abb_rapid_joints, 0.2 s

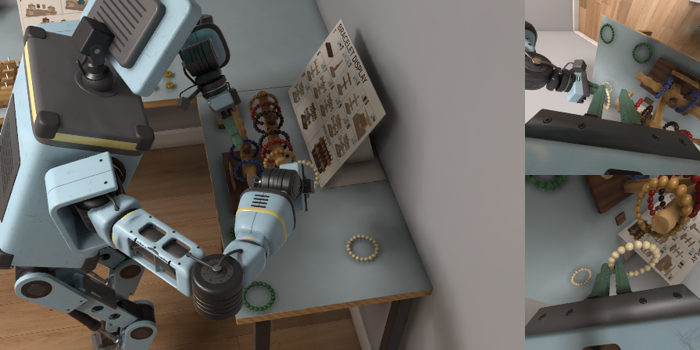R joints 124 63 -101 118 -99 45 -102, 536 -205 186, 47 45 -76, 15 80 57, 11. L joints 111 10 -63 116 -104 87 -76, 394 -98 304, 24 -53 -81, 3 84 -54, 25. Torso joints 417. Base. Camera 92 -1253 1481, 21 64 -74, 96 -29 1
T_ROB_R: MoveAbsJ [123.6,62.5,-100.9,118.3,-99.1,45.3,-102.1], vmax, fine, tool0;
T_ROB_R: g_MoveTo 11.2;
T_ROB_L: MoveAbsJ [111.1,10.2,-63.0,115.9,-104.5,87.3,-75.7], vmax, fine, tool0;
T_ROB_L: g_MoveTo 25.3;
Set_torso [417.3];
Set_base [0.0,0.0,0.0];

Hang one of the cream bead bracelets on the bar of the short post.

T_ROB_R: MoveAbsJ [124.0,69.3,-98.0,125.6,-92.9,40.3,-104.9], vmax, fine, tool0;
T_ROB_R: g_MoveTo 6.5;
T_ROB_L: MoveAbsJ [110.7,10.2,-62.0,115.7,-105.2,85.8,-75.1], vmax, fine, tool0;
Set_torso [418.4];
Set_base [0.0,-0.1,0.0];
